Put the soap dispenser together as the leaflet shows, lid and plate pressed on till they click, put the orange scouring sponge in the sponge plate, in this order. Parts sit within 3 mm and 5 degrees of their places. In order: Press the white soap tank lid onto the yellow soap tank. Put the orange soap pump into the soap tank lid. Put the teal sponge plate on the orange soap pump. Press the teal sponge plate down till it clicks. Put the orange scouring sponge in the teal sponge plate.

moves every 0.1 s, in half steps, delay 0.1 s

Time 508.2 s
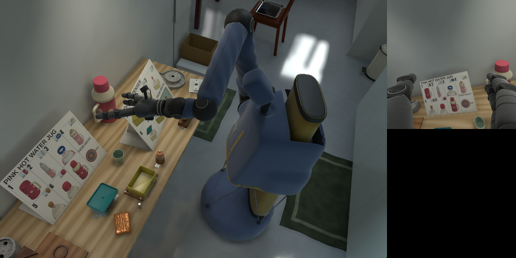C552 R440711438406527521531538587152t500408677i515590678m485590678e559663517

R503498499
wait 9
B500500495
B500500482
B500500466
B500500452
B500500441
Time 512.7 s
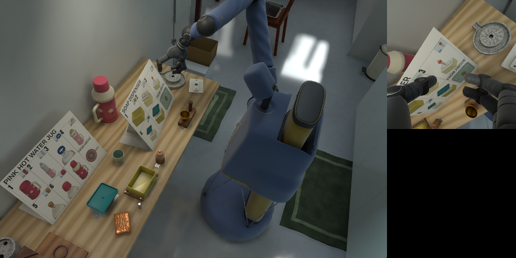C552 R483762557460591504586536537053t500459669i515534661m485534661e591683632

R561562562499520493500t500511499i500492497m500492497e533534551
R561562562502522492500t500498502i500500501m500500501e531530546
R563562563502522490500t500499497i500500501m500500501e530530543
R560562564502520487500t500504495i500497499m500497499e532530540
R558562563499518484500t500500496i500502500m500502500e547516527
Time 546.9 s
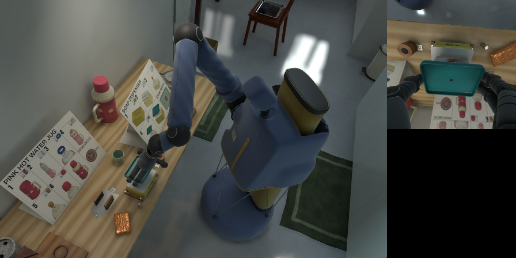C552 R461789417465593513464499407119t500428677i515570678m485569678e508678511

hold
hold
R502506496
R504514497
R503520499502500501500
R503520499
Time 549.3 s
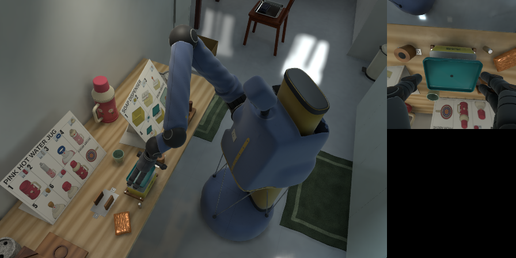C552 R461794417471595512463500407131t500422676i515575678m485576678e503681511

R500478500497502492500t500508500i500496500m500495500
R501488498495502487500t500514500i500489499m500487500
R501496498493500481500i500489500m500487500
R500500500493500481500t500508500i500488500m500487500e472518522
R500500500495502482500t500504500i500487500m500487500
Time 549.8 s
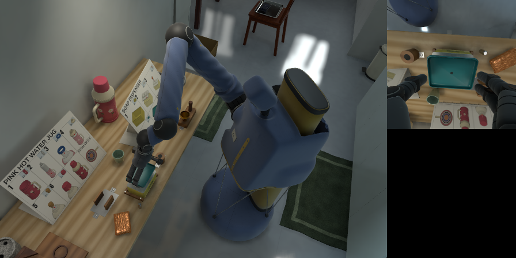C552 R460790417484598507463501407108t500434676i515566678m485564678e499683517

R503500499495502482500t500503500i500488500m500487500
R501500498494500484500t500505500i500488500m500487500
R500502500494500488500t500508500i500488496m500489495
R500504500495502491500t500510500i500490495m500495499
R503506499497502492500t500510500i500494497m500496496
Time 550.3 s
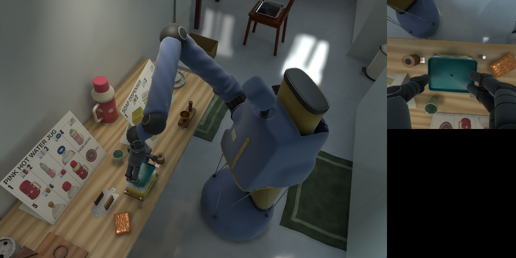C552 R460791418498600503462501407081t500442676i515547676m485545675e492687522

R503504499t500509499i500498498
Rt500503500i500497499m500496498
R503498499t500513499i500489497m500490497
Rt500505497i500499500m500499500
Rt500513498i500495499m500494499
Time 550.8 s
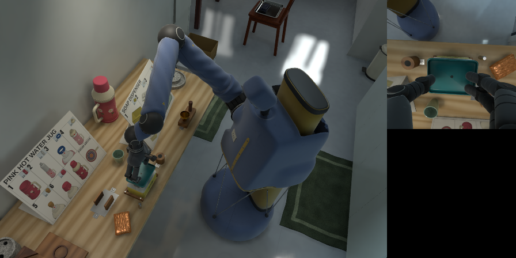C552 R460792418500600502461502408060t500456676i515538672m485538672e490689524

R501500498t500498496i500506501m500506501
R503506499
R503512499
R503516499
R504518497
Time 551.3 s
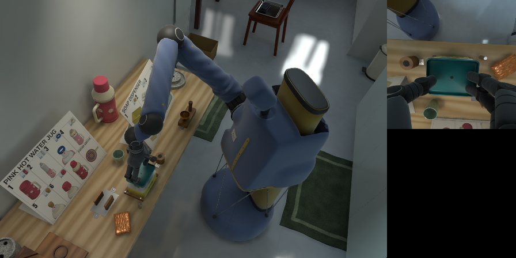C552 R460794418500600502461502408064t500456671i515542673m485543673e489690524

R504518497
R503518499
R503522499e490510498
R503526499501498498500
Ri500501501
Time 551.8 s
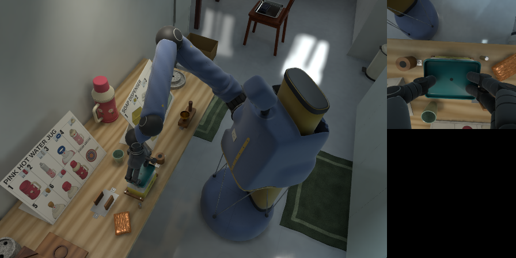C552 R460797417500600501462501408065t500455671i515542672m485543672e487691524

Rt500501501i500502501
R504518500503500499500i500502502m500501502
R504510500
R503494499
R503480499t500501501m500501502
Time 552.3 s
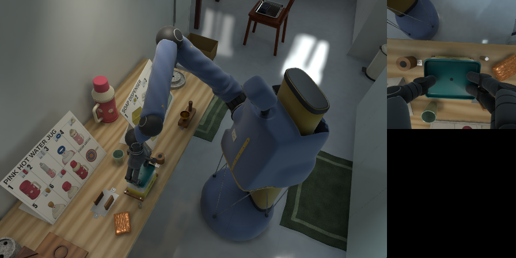C552 R460797417500600501462501408065t500455671i515542673m485543673e487691524

R504472500
R506474501m500499500
R504486500i500499499m500499499
Rt500500499
hold
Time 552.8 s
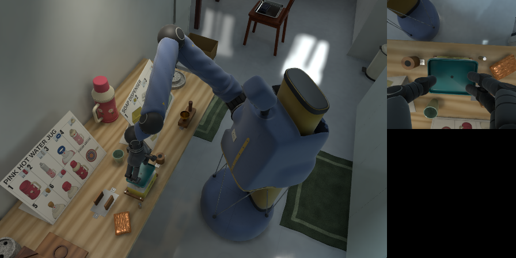C552 R461792418501600502462502408065t500456672i515543673m485543673e489689524

hold
R503488499
R502478496500498500500t500495505i500504505m500504505e511490496
R498474486498490499500t500490505i500510505m500510505e513490491
R492474474496478500500e510494485
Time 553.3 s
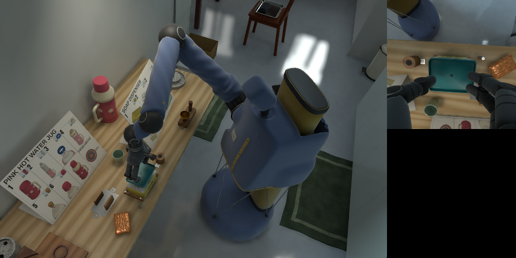C552 R460790417501600501463502407070t500453674i515545675m485546676e491688523

R487482463492464498500e503500484
R485490453488454497500t500498501e498504481
R483496448487450498500
R482498445486450502500
R481502442486450502500
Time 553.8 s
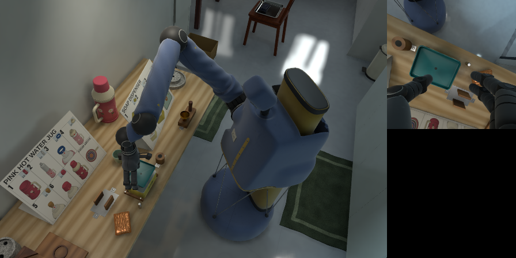C552 R456786405503600494502494400084t500446677i515552678m485552678e493687518

R479504441486448502500
R481508442485448504500
R483512448484450506500e490516480
R486516451484452506500e488516483
R486518456483452507500
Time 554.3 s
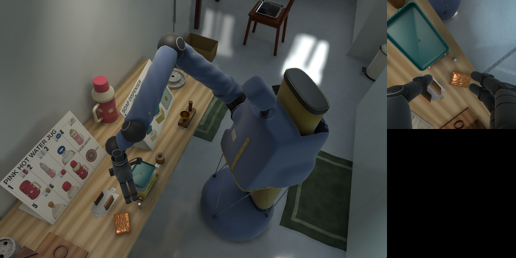C552 R450789390506598484549483415084t500446677i515552678m485552678e491691511

R485522462483450507500
R487524467482450509500
R491528472482452509500
R491530476481452511500
R492532479483452512500e481518507
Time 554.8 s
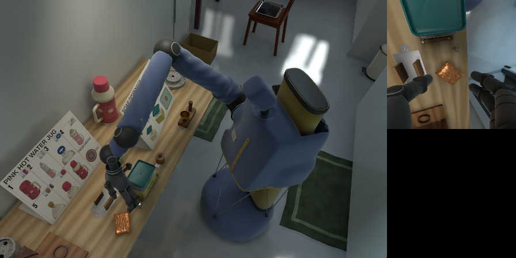C552 R446796380509596473584478450084t500446677i515552678m485552678e487695508

R492536480482452514500e481518502
R492540479482452514500e477524502
R492540479482454514500e475528501
R491536478482460514500e477526498
R491532478485466513500e481524493
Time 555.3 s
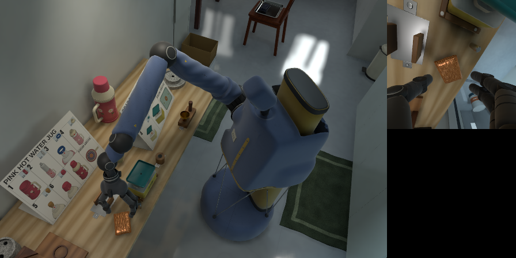C552 R443807374512592464599486496084t500446677i515552678m485552678e482700508

R493522481489476508500e484522492
R497512488493486505500
hold
R503500499
R503498499500500500500
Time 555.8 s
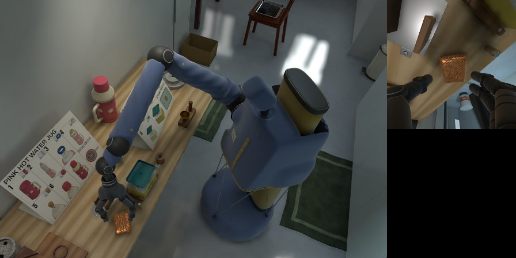C552 R441812370513591460599492513084t500446677i515552678m485552678e480703507

hold
R503500499
R505504498
R510508498
R513514495500498500500
R512520493
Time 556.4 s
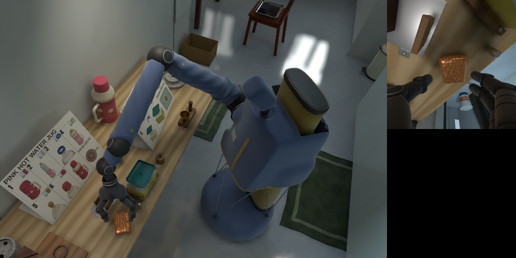C552 R442813370513591460599492513084t500446677i515552678m485552678e479704507

R509522491
R507522490t500504500i500496500m500496500
R505516489t500503500i500498500m500498500
R504512491t500503500i500497500m500497500
R504508495t500505498i500495498m500495498
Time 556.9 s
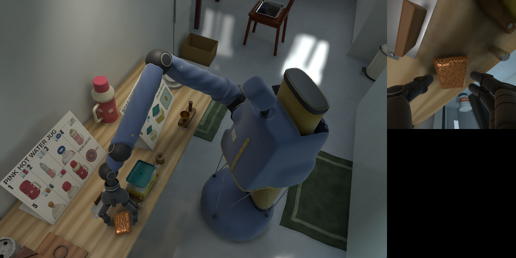C552 R443819368513591460599492514080t500448677i515550678m485550678e478707505

R504506497
R504506495t500505496i500494495m500495496
R504506495t500506493i500494493m500494493
R503506495t500505493i500495493m500495493
R503506495t500505492i500495492m500495492
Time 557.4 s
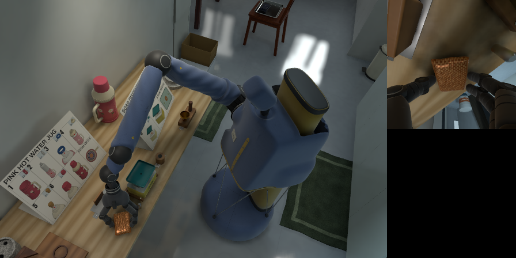C552 R444822367513591460599492514065t500455672i515543673m485543674e477708504

R504506495t500504494i500495493m500496493
R504504495i500495493m500496493
Rt500503497i500495494m500496494
Rt500503497
Rt500503496
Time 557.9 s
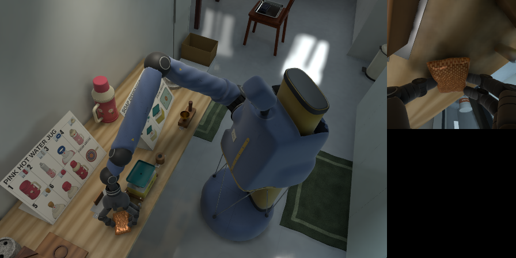C552 R444823366513591460599492514054t500460664i515537662m485536662e477709502

Rt500504496i500499500m500501500
Rt500502502i500497499m500498499
Rt500505502i500494498m500495498
R503496499t500507500i500492497m500493497
R503488499m500494498
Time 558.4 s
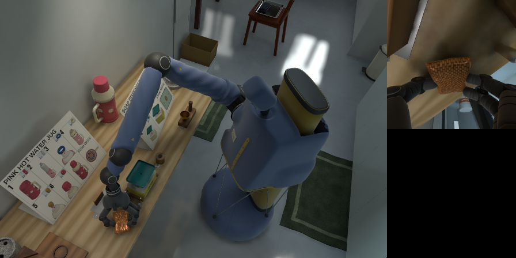C552 R444823366513591460599492514050t500462663i515535660m485534660e476709503

R502476501t500505497i500494499e507492499
R501456507500506500500t500503498i500496500e514480509
R504438515502512501500t500501498i500498500m500499501
R508422530502520501500t500500498m500500501
R511410543503526499500t500502498i500496500m500498501
